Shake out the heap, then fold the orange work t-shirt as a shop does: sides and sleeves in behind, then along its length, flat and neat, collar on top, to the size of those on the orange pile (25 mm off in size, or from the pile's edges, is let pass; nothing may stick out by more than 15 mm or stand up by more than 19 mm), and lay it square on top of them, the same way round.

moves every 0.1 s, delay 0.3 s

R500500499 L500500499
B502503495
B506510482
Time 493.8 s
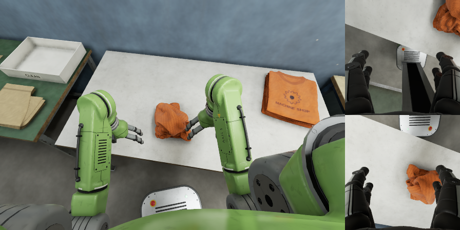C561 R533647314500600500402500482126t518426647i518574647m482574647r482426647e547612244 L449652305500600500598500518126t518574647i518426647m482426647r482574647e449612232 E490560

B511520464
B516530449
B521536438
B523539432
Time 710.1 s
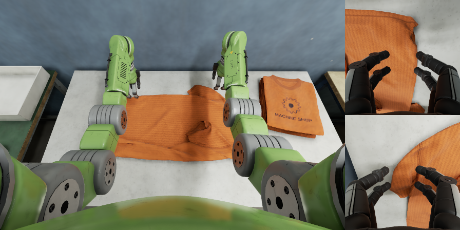C564 R561670383500600500500500400051t518467646i518534646m482533646r482467646e554612305 L449670368500599486501514599051t518533647i518467647m482467647r482533647e450612299 E500563

Re500503503 Le499502503
Re501502503 Le500502503
Re501501503 Le500502503
Re501500503 Le500501503
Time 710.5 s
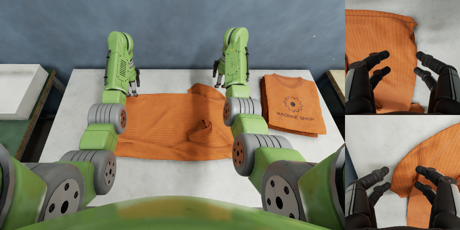C564 R561667383500600500500500400051t518467646i518534646m482533646r482467646e554612305 L449667368500599486501514599051t518533647i518467647m482467647r482533647e450611299 E500563

Re500500502 Le499500503
Re500500502 Le499500503
Re500500502 Le499500503
Re500503502
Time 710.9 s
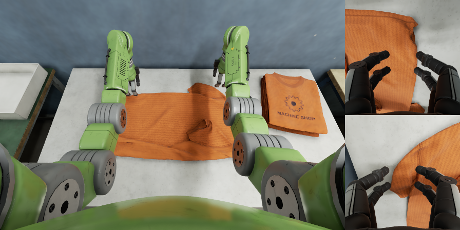C564 R561665383500600500500500400051t518467646i518534646m482533646r482467646e554612306 L449665368500599486501514599051t518533647i518467647m482467647r482533647e450611299 E500563

hold
hold
hold
hold
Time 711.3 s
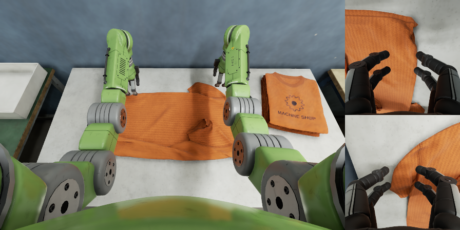C564 R560664383500600500500500400051t518467646i518534646m482533646r482467646e554611306 L449664368500599486501514599051t518533647i518467647m482467647r482533647e450610300 E500563

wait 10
R492503505500504500500t500499500i500501500m500501500r500499500 L494503502502500500500t500501500i500499500m500499500r500501500
R483506511500508500500 L487506505504500500500
R479507515500510500500 L484508507505500500500
R479507515500511500500 L484508507505500500500
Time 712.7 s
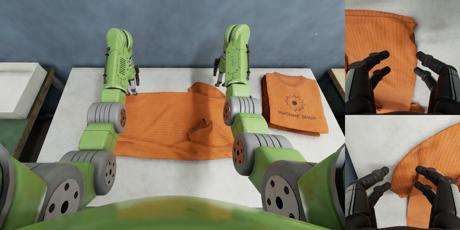C564 R560664383500600500500500400051t518467646i518534646m482533646r482467646e554612306 L449664368500599486501514599051t518533647i518467647m482467647r482533647e450610300 E500563

R479508514501511500500 L484508507505500500500
R479508514501510500500 L484508506506500500500
R480508514501510500500 L484508506506499500500
R482506513501510500500 L486508505505499500500
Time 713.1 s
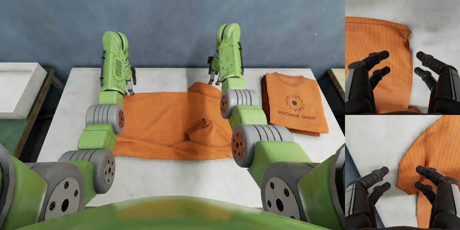C564 R553667389500600499487499401052t518466646i518534646m482534646r482466646e551607311 L444667371500600492501508600052t518534647i518466647m482466647r482534647e447612299 E500563

R489503507 L491504503503500500500
R495500502501502500500
R500499498
hold
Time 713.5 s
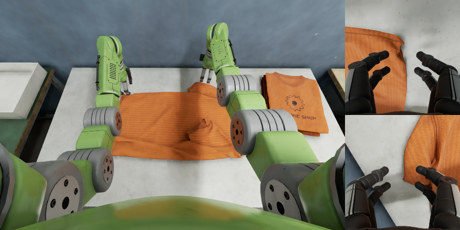C564 R545671395500600500472500404052t518466646i518534646m482534646r482466646e547597318 L437671374500600499500501600052t518534647i518466647m482466646r482534647e445615298 E500563

hold
hold
L501500500
hold
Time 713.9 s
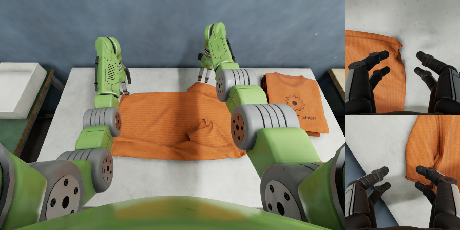C564 R544672396500600500471500404052t518466646i518534646m482534646r482466646e546595319 L437671375500600500500500600052t518534647i518466647m482466646r482534647e444616298 E500563

R501499497
hold
hold
L500499499
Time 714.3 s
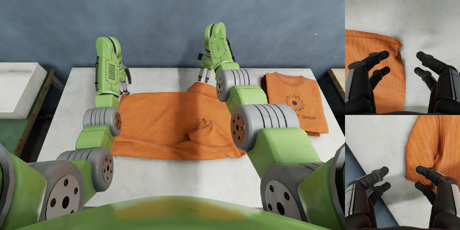C564 R544672396500600500471500404052t518466646i518534646m482534646r482466646e546595319 L437672375500600500500500600052t518534647i518466647m482466646r482534647e444615298 E500563

R500501497e500498502 L500502499
R500508497e500504502 L500508499e500508502
R500516497e500511503 L500516499e500516502
R500521497e500515503 L500521499e500520502
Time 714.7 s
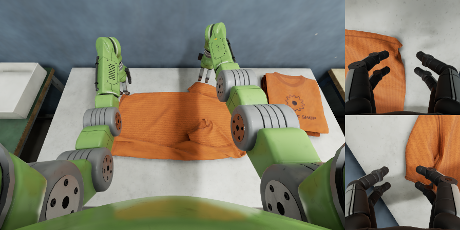C564 R544672396500600500471500404052t518466646i518534646m482534646r482466646e546595319 L437672375500600500500500600052t518534647i518466647m482466646r482534647e444615298 E500563

R500520498e500516503 L500521499e500519502
R500514498e500518501 L500515499e500517502
R500505497e500512502
hold
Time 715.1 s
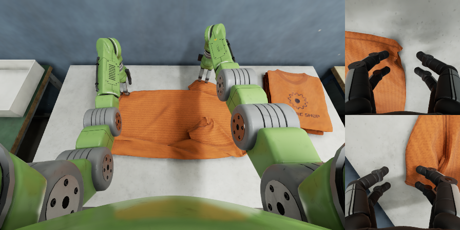C564 R544673396500600500471500404052t518466646i518534646m482534646r482466646e546594319 L437673375500600500500500600052t518534647i518466647m482466646r482534647e444615298 E500563

hold
L501500498
hold
R500500497 L501500499
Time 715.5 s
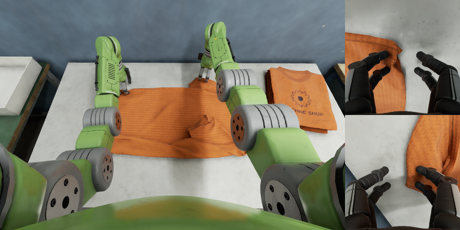C564 R544671396500600500471500404052t518466646i518534646m482534646r482466646e546595319 L437671375500600500500500600052t518534647i518466647m482466646r482534647e444615298 E500563

R497502495 L502502496
R493504491 L503504492
R494505492 L503506493
R498506495 L501506496
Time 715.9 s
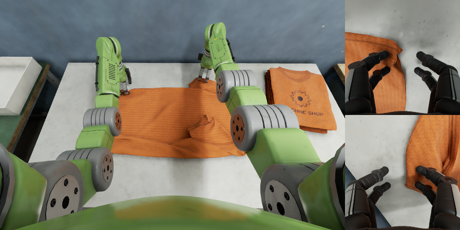C564 R544672396500600500471500404052t518466646i518534646m482534646r482466646e546596319 L437672375500600500500500600052t518534647i518466647m482466646r482534647e444616298 E500563

R500506498 L500507498
R501507498 L500506500
L500504500
Li500501500
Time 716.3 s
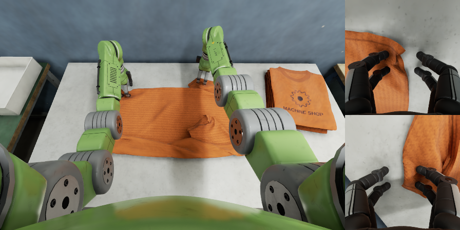C564 R542674395500600501471501404052t518466646i518534646m482534646r482466646e545599317 L438674373500600500501500600052t518534647i518466647m482466646r482534647e445617296 E500563

R500503497 Lm500501500
Ri500500501
R500503498500500500500m500500501
hold
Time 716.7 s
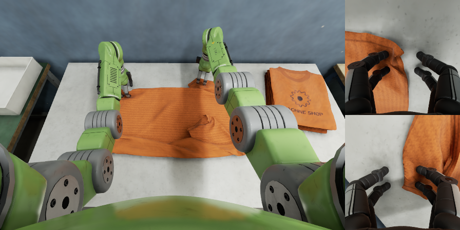C564 R542675395500600500471500404052t518466646i518534646m482534646r482466646e545597319 L438675374500600500500500600053t518534647i518466646m482466646r482534647e445618297 E500563

hold
R501503497t500502500i500497500m500497500r500502500 Lt500497500i500503500m500503501r500497500
Rt500505500i500495500m500495500r500505500 Lt500495500i500505500m500505500r500495500
Rm500495500 Lt500495500r500495500
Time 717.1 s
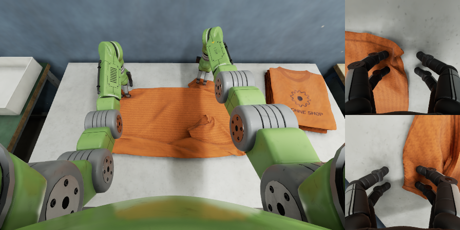C564 R542675395500600500471500404052t518466646i518534646m482534647r482466646e545596319 L438675374500600500500500600053t518534647i518466646m482466646r482534647e445617298 E500563

Rt500505500i500496500m500495500r500505500 Lt500495500i500505500m500505500r500495500
Rt500505500i500496500m500495500r500504500 Lt500495500i500505500m500505500r500495500
Rt500505500i500496500m500495500r500504500 Lt500495500r500495500
Rt500505500m500495500r500504500 Lt500495500i500504500m500504500r500495500
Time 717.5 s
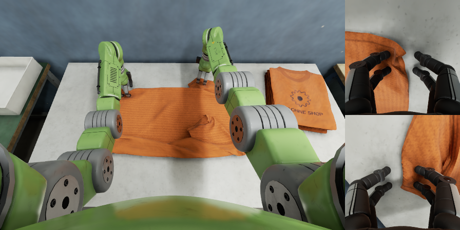C564 R542675395500600500470500404044t518470646i518531646m482530647r482470646e545597319 L438675374500600500500500600044t518529647i518469646m482469646r482530647e445617298 E500563

Rt500505500i500496501m500495500r500504500 Lt500495500i500504500m500504500r500495500
Rt500505500m500496500r500504500 Lt500495500i500504501m500504501r500495500
Rt500504500i500496500m500496500r500504500 Lt500495500i500504501m500504501r500495500
Rt500504500i500496500m500496500r500504500 Lt500495500i500504500m500504500r500495500
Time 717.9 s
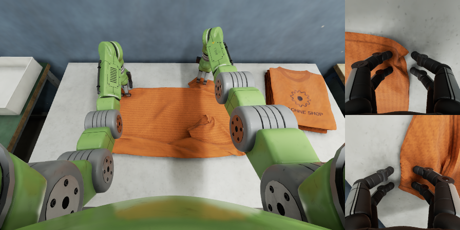C564 R542675395500600500470500404035t518477646i518528646m482526646r482475646e545597319 L438675374500600500500500600034t518523647i518473646m482473646r482524647e445617298 E500563

Rt500504500i500496500m500496500r500504500 Lt500495500i500505500m500505500r500495500
Rt500504500m500496500r500504500 Lt500495500i500505500m500505500r500495500
Rt500504501i500497501m500496501r500504501 Lt500495500i500505500m500504500r500495500
Rt500504500i500497501r500504500 Lt500495500i500504500m500504500r500495500
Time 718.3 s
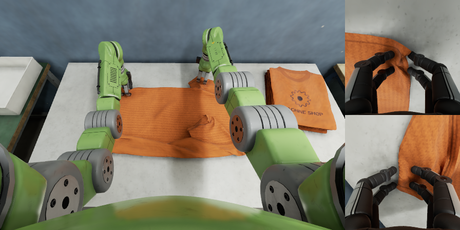C564 R542675395500600500470500404025t518483646i518524646m482521646r482479646e545597319 L438675374500600500500500600023t518516647i518477646m482477646r482518647e445617298 E500563

Rt500505500i500497501m500496501r500505500 Lt500495500i500504500m500504500r500495500
Rt500506500i500496501m500495500r500505500 Lt500495500i500504501m500504501r500495500
Rt500505500i500496500m500495500r500505500 Lt500495500i500504501m500504501r500495500
Rt500505500i500496500m500495500r500505500 Lt500495500i500504500m500505500r500494500
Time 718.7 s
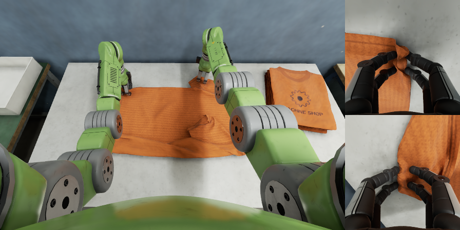C564 R542675395500600500470500404016t518488647i518520646m482517647r482484647e545597319 L438675374500600500500500600011t518510647i518483646m482481646r482512647e445618297 E500563

Rt500505500i500496500m500495500r500505500 Lt500494500i500506500m500505500r500494500
Rt500505500i500496501m500495500r500505500 Lm500506500r500494500
Rt500505500i500496501m500495500r500506500 Li500501500r500494499
Ri500496500m500495500r500506499 Lm500506500
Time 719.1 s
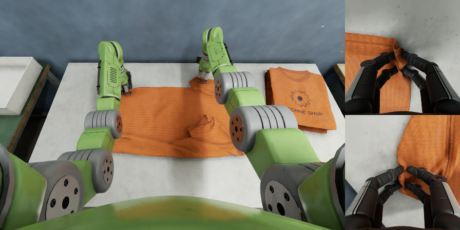C564 R542675395500600500470500404005t518495647i518516646m482511646r482490647e545597319 L438675374500600500500500600002t518504647i518486647m482485647r482507647e445618297 E500563

Ri500495500m500497500r500507499 Lt500496498i500504499m500503499
Ri500494500m500499500r500508499 Lt500485491i500521490m500520490r500479488
Rt500508496i500490496m500489496r500512495 Lt500474483i500537478m500536478r500464474
Rt500521487i500473485m500471484r500529482 Lt500466475i500547466m500545466r500455461
Rt500531478i500459471m500457469r500542467 Lt500467476i500546467m500545467r500456462
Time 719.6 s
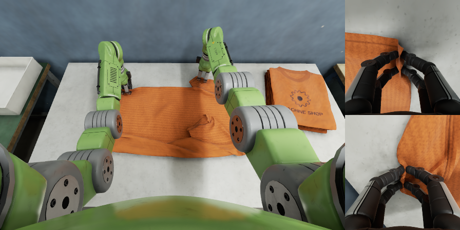C564 R542675395500600500471500404000t518497648i518513647m482510648r482493648e545597319 L438675374500600500500500600001t518503648i518486647m482487647r482504648e445617298 E500563

Rt500533475i500455467m500454464r500545462
hold
Lr500456463
Ri500457470m500454465
hold
R500503497i500459471
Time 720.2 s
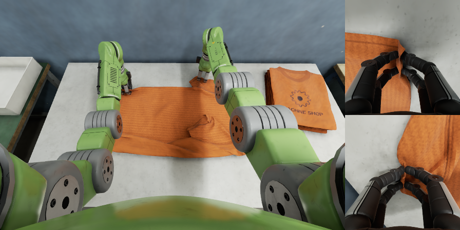C564 R542675395500600500471500404000t518498647i518511646m482510647r482494648e545597319 L438675374500600500500500600000t518502647i518486647m482488646r482503647e445618297 E500563

hold
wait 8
R500491496501499499500 L500495497501500500500
R500479494502498499500 L500489497503500500500
R500473492503497499500 L500486496504500500500
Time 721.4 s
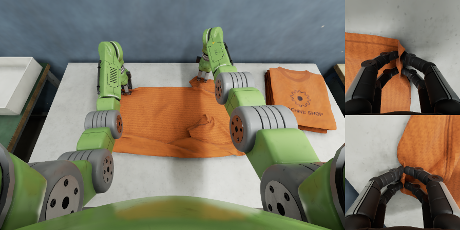C564 R542675395500600500471500404000t518498647i518510645m482510647r482494648e545597319 L438675374500600500500500600000t518502647i518486647m482488646r482503647e445618297 E500563

R500473489504497499500 L500486494504500500500
R501475485503497499500 L500487492503500500500
R501476484503497500500 L500488492503500500500
R500478482503496500500 L501490491503500500500
